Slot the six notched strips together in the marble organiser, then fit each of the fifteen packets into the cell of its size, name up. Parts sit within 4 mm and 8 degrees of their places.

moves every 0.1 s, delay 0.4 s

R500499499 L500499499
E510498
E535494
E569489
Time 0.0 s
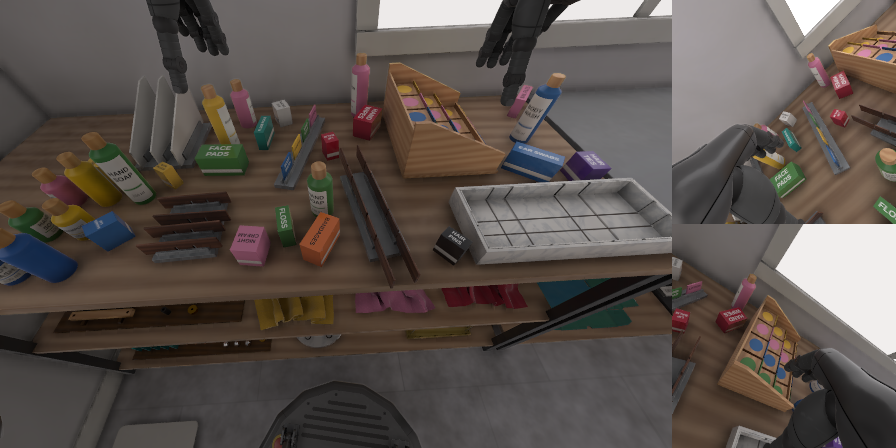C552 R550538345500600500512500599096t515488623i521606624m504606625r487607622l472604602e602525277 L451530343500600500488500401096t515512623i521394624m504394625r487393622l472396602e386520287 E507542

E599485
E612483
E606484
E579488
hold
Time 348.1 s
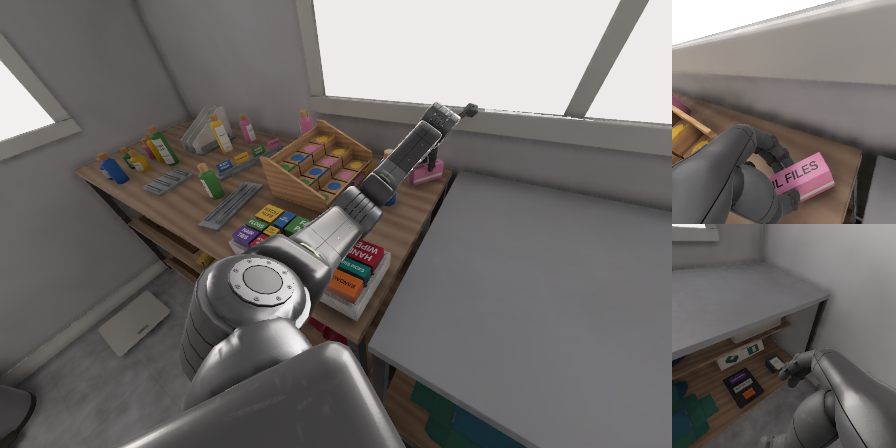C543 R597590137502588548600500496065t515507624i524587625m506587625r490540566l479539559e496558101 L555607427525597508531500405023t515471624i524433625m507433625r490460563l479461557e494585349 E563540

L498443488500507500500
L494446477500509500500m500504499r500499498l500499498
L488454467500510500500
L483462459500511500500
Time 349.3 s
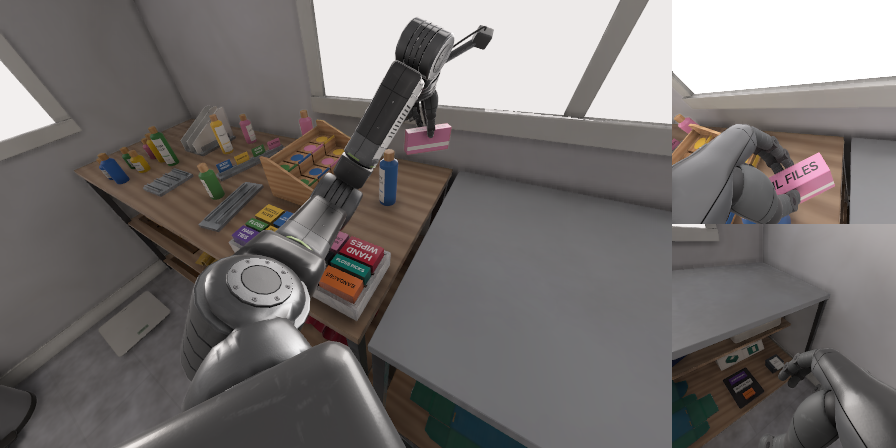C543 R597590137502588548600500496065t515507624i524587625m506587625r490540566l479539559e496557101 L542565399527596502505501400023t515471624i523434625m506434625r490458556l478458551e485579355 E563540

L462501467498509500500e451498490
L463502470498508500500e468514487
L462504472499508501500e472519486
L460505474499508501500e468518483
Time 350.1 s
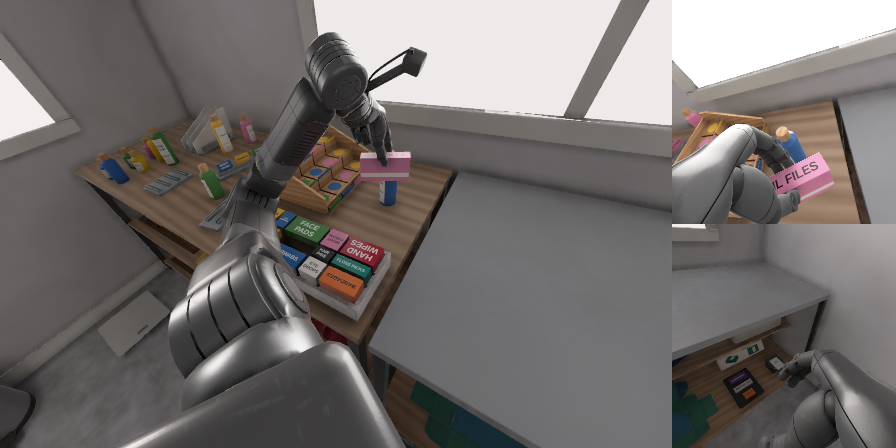C542 R598590137502587548600500496065t515507624i524587625m506587625r490540566l479539559e496557101 L512565371526597496481501402023t515471624i523434625m506434625r490457556l478458551e442575353 E563540

L445514479499510501500e464531457
L445516482500510500500e467532451
L446520487499510500500e466529444
L447524491499511500500e464524436
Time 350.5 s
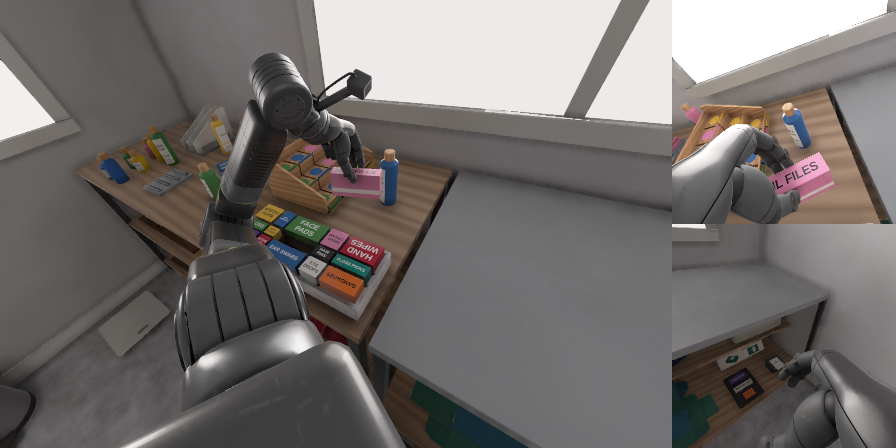C542 R598590137502587548600500496065t515507624i524587625m506587625r490540566l479539559e497557101 L495568362525597493470500405023t515471624i523434625m506434625r490457556l478458551e429581345 E563540

L450530495499511501500t500491497m500505498e465517430
L458536498500510501500e468509429
L473536501500508501500e475503440
L486533502500505500500e487504456
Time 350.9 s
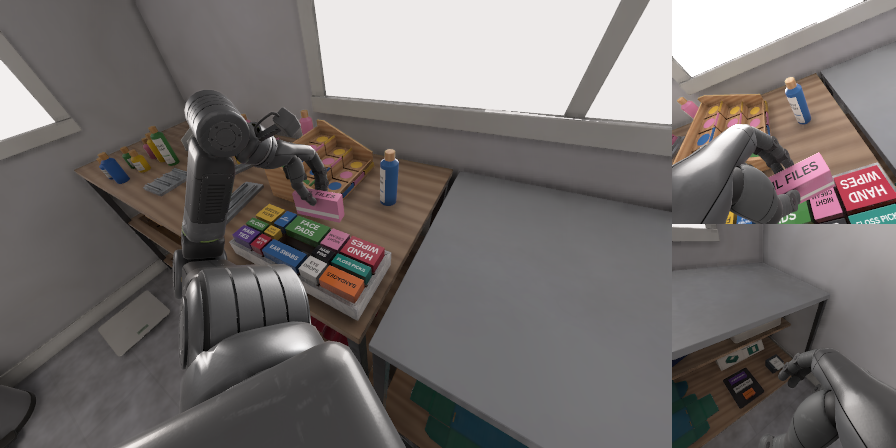C542 R598590137502587548600500496065t515507624i524587625m506587625r490540566l479539559e497558102 L474574355524596489457500409023t515471624i523434625m506434625r490457556l478458551e416594327 E563540

L496525501
L500518501500501500500
hold
hold
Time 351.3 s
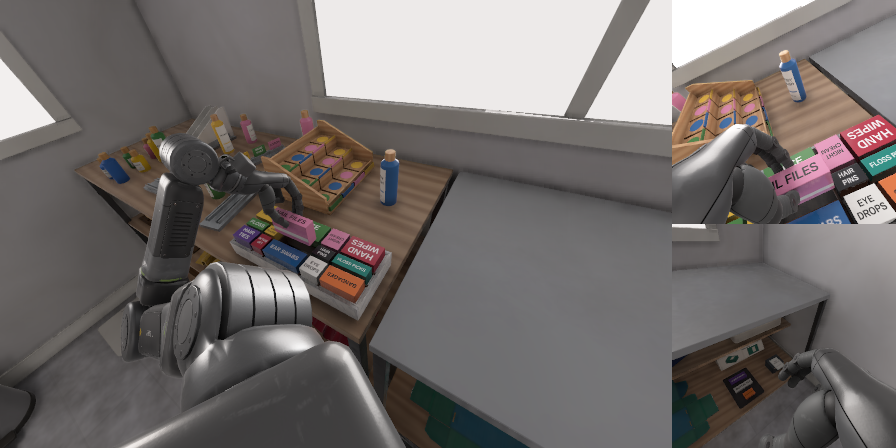C542 R598590137502587548600500496065t515507624i524587625m506587625r490540566l479539559e497557102 L459589354522597486446500416023t515472624i523434625m506434625r490457556l478458551e403598298 E563540

hold
hold
hold
L501500501
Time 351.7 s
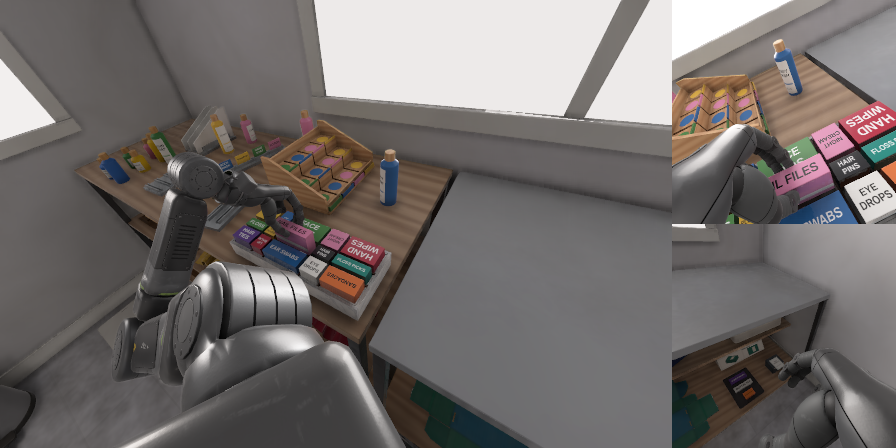C542 R598590137502587548600500496065t515507624i524587625m506587625r490540566l479539559e497557102 L459594354522597486445500416023t515472624i523434625m506434625r490457556l478458551e404600295 E563540

hold
hold
L500499501
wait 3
L501500499502499499500
L500501498
L500503498502499499500
L500504499
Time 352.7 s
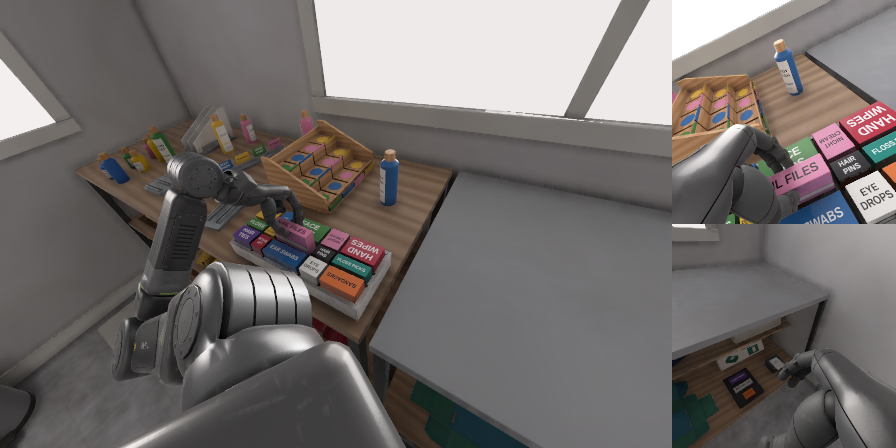C542 R598590137502587548600500496065t515507624i524587625m506587625r490540566l479539559e497557102 L459594355522597486445500416023t515472624i523434625m506434625r490457556l478458551e404600295 E563540

L501505500
L501506501
L501506501
L501506501
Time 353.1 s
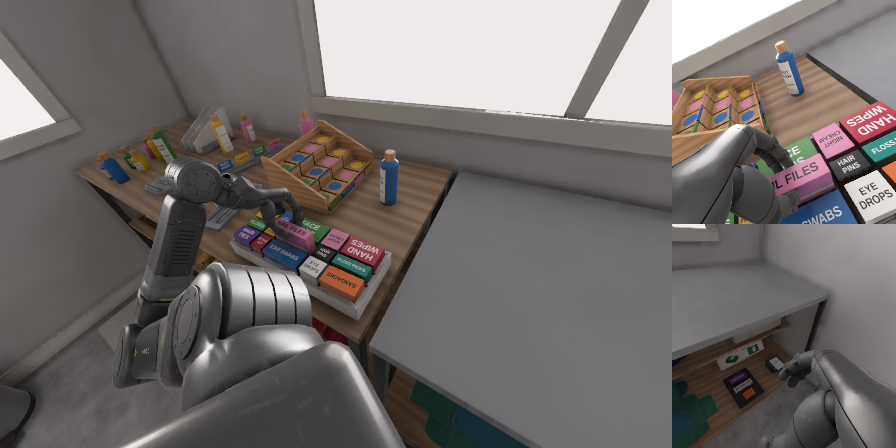C542 R598590137502587548600500496065t515507624i524587625m506587625r490540566l479539559e497557102 L459595354523597488446503416023t515472624i523434625m506434625r490457556l478458551e405602293 E563540

L501506501
L501506501
L501506500
L500505500
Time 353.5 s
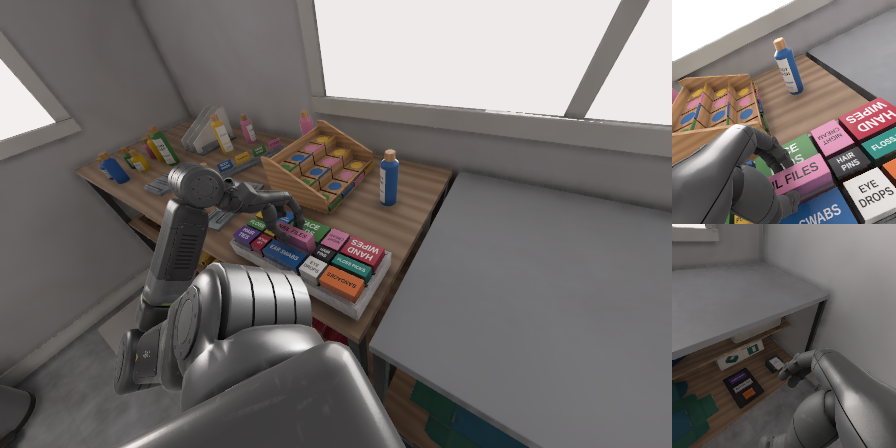C542 R598590137502587548600500496065t515507624i524587625m506587625r490540566l479539559e497557102 L459597354523597488446503416023t515472624i523434625m506434625r490457556l478458551e405603291 E563540

hold
hold
hold
L501499501t501494499i500504499m500503499
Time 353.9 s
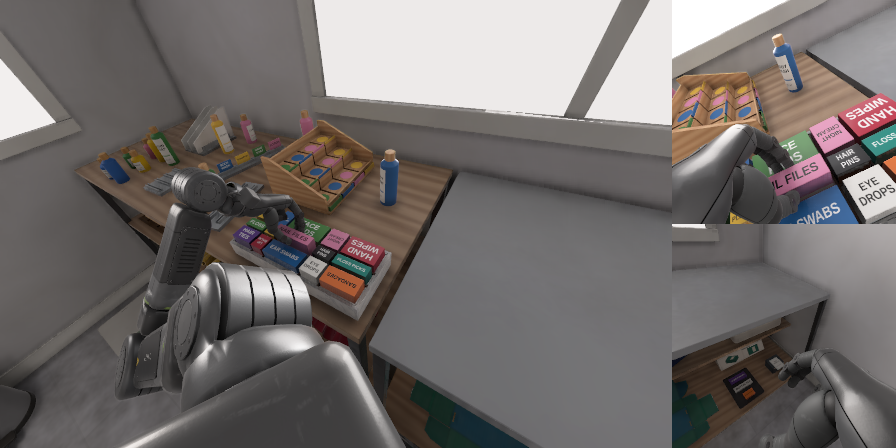C542 R598590137502587548600500496065t515507624i524587625m506587625r490540566l479539559e497557102 L459599354523597488446503416023t515472624i523434625m506434625r490457556l478458551e406604289 E563540

Lt500499500i500501500m500501500
L501499501t500501500i500499500m500499500
Lt500501500i500498500m500498500
Lt500501500i500498500m500498500
L501498501t500502500i500497500m500497500
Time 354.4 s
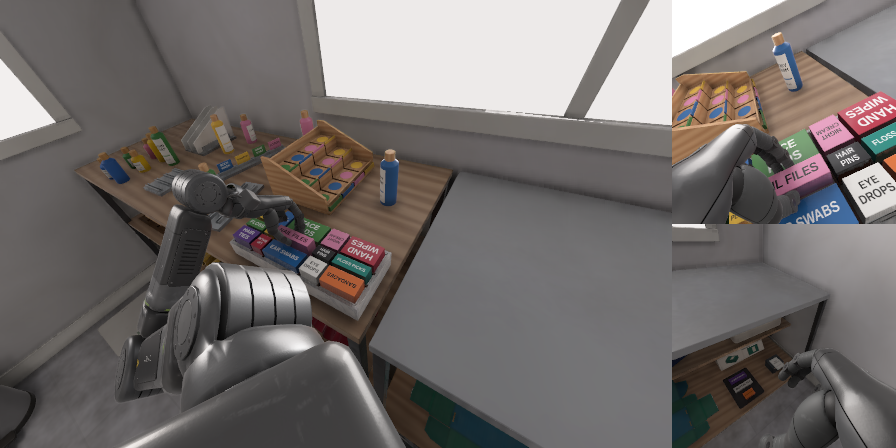C542 R598590137502587548600500496065t515507624i524587625m506587625r490540566l479539559e497557102 L459600354523597488446503416023t515472624i523434625m506434625r490457556l478458551e406604289 E563540

L501490501t500507500i500493500m500493500r500501502l500501501
L500480501t500509500i500491500m500491500r500502505l500502504
L496469501r500501504l500501503
L489463501t501504500r500503504l501501506e484475513
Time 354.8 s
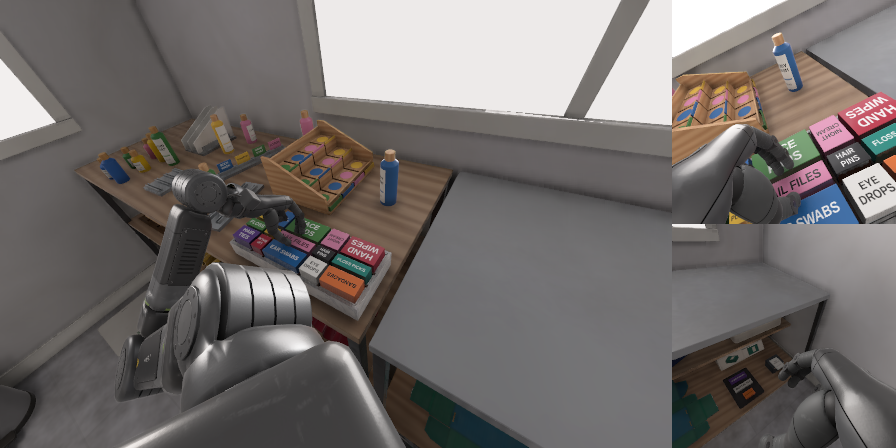C542 R598590137502587548600500496065t515507624i524587625m506587625r490540566l479539559e497557102 L459600354523597488446503416027t514474624i523432625m506432625r490457556l478458551e406604289 E563540

L479461501t501502500r500502504l501501504e480469506
L469460502l501501504e481469503
L463461503r500500502
L462463503r500500502
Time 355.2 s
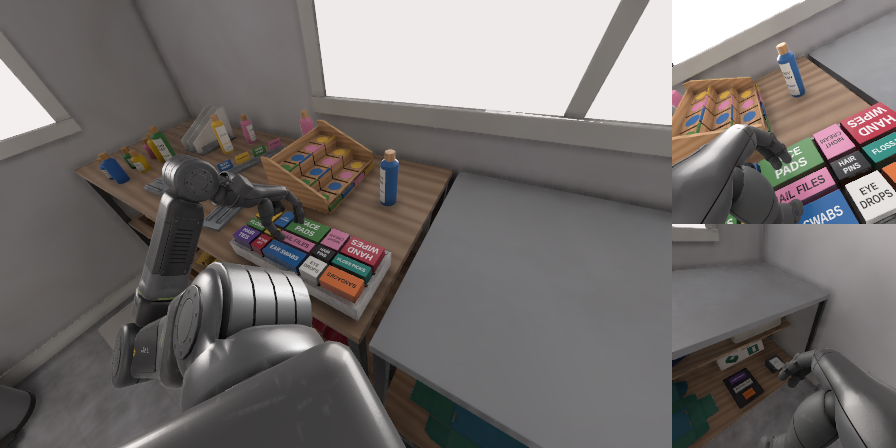C542 R598590137502587548600500496065t515507624i524587625m506587625r490540566l479539559e497557102 L458591354523597489446503416045t514482624i523423626m506423625r490458560l478460555e404601293 E563540

L466470502
L472476502
L480484501r500499501
L486490501
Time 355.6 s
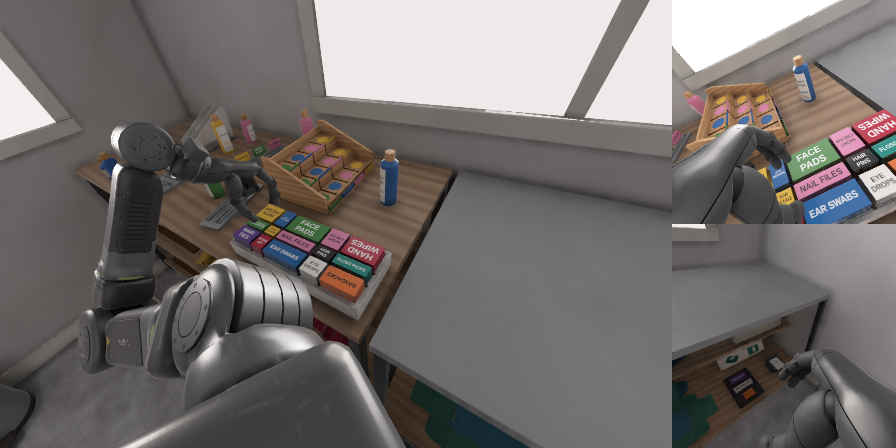C542 R598590137502587548600500496065t515507624i524587625m506587625r490540566l479539559e497557102 L446576355523597489446503416046t515484624i523423626m506422625r490460564l479461559e398590296 E563540

L493496501
hold
L501500501
hold
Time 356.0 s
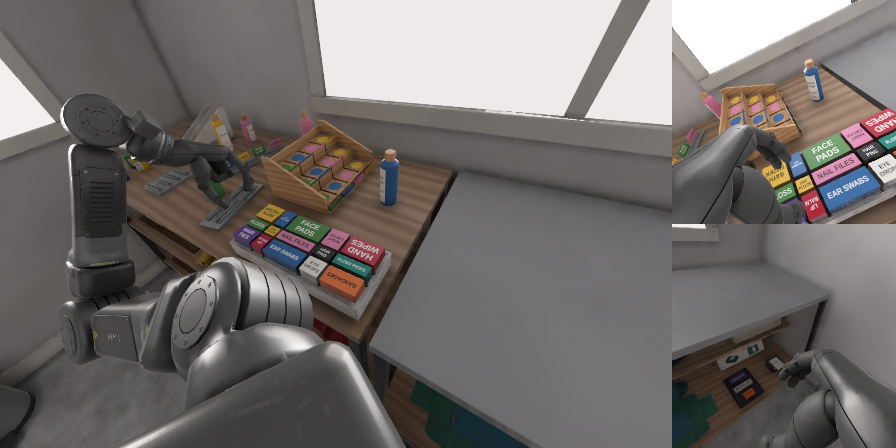C542 R598590137502587548600500496065t515507624i524587625m506587625r490540566l479539559e497557102 L435568355523597488446503416046t515484624i523423626m506422625r490460566l479461560e395583298 E563540

hold
hold
hold
hold
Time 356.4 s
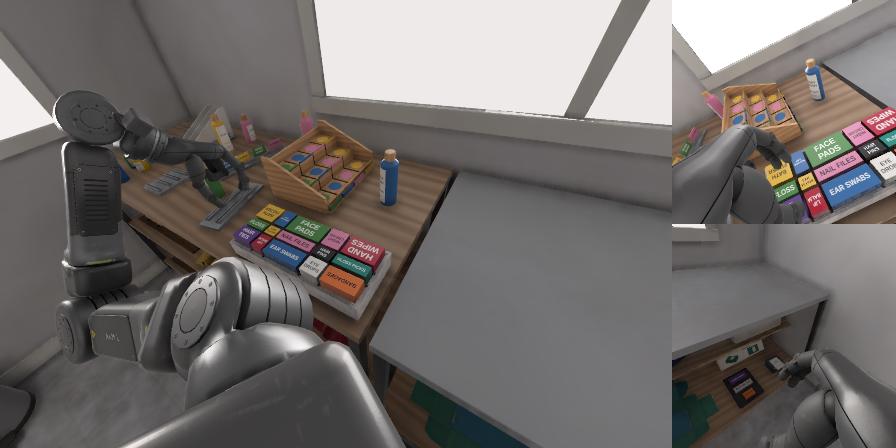C542 R598590137502587548600500496065t515507624i524587625m506587625r490540566l479539559e497557102 L434567355523597488446503416046t515484624i523423626m506422625r490460566l479461560e395583298 E563540

hold
hold
hold
hold
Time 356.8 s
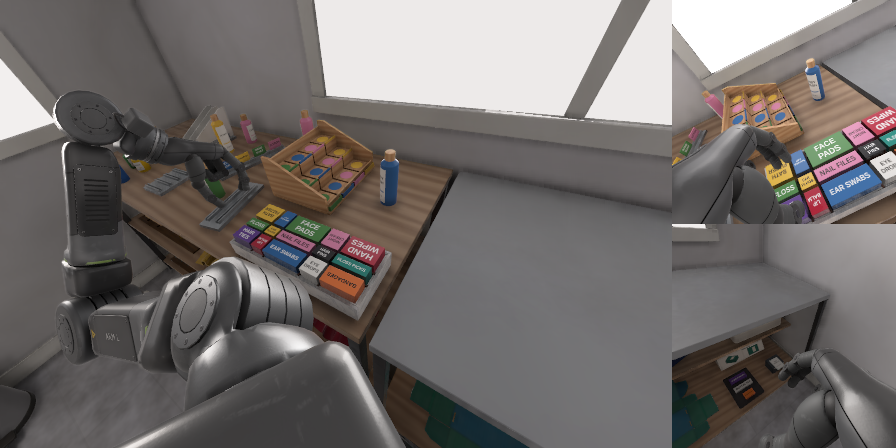C542 R598590137502587548600500496065t515507624i524587625m506587625r490540566l479539559e497557102 L434567355523597488446503416046t515484624i523423626m506422625r490460566l479461560e395583297 E563540

done
